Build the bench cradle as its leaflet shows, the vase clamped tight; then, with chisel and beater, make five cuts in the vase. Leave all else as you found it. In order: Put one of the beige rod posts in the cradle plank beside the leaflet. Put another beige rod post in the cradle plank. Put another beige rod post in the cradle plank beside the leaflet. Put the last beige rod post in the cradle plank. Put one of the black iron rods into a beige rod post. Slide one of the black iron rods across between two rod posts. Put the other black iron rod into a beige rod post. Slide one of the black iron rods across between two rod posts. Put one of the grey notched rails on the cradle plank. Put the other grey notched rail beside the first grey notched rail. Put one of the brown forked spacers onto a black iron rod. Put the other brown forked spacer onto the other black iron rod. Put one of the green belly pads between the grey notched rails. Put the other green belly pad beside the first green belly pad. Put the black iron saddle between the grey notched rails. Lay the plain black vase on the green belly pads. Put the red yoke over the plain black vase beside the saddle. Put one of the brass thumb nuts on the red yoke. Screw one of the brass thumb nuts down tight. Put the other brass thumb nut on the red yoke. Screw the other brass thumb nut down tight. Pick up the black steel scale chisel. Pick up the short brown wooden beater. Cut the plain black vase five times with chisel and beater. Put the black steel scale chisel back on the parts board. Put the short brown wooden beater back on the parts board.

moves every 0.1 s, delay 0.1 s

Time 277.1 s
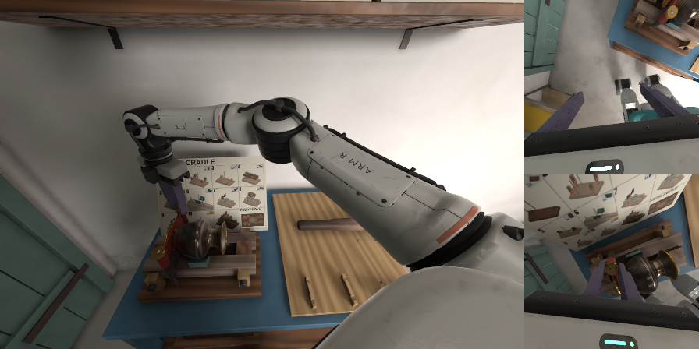C535 R437598345500600500582500443029e508526319 L420565246500600500584500554128e377518188 E467535

R500500501500552500500
R500500501500552500500
R500500501500540500500
R500500501500519500500
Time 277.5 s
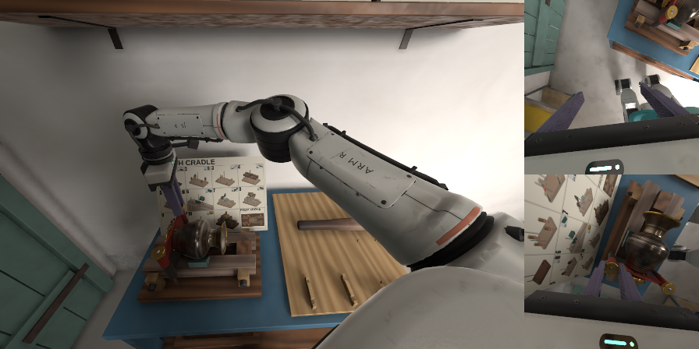C535 R437599345500600500516500401029e507525319 L420565246500600500584500554128e377518188 E467535

hold
hold
R500500501500500500514
R500500501500500500512
hold
